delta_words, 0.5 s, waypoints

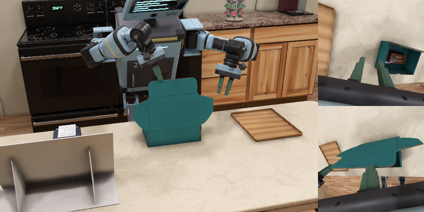R -9 503 1435, 34 94 5, -92 35 -18, 0. L 280 615 1536, -27 93 -26, -93 -32 -19, 30. Base. Camera 1559, -1 40 91, 100 3 0

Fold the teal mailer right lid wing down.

R left 6 down 25 away 36 tipaway 0 L left 5 up 8 near 20 tipnear 8 cw 19 B500500500
